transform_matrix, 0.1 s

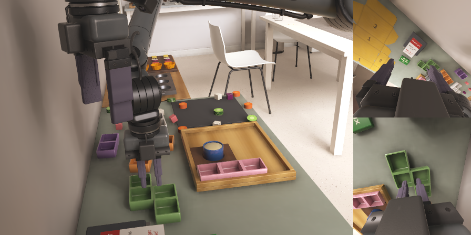R 292 1 62, 0 0 -100, 96 -27 0, 23. L 394 186 337, 5 4 -100, 22 -98 -3, 94. Base. Camera 462 658 517, -32 -86 -41, -93 37 -7
right matrix: 0.271 0.963 -0.001 0.292 0.963 -0.271 -0.003 0.001 -0.003 -0.001 -1.000 0.062; gripper: 0.023
left matrix: 0.975 0.216 0.047 0.394 0.214 -0.976 0.042 0.186 0.055 -0.030 -0.998 0.337; gripper: 0.094
base: 0.000 0.000 0.000

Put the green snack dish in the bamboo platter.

right matrix: 0.270 0.963 -0.001 0.291 0.963 -0.270 -0.002 0.002 -0.002 0.000 -1.000 0.040
left matrix: 0.975 0.216 0.048 0.394 0.214 -0.976 0.042 0.187 0.055 -0.031 -0.998 0.337
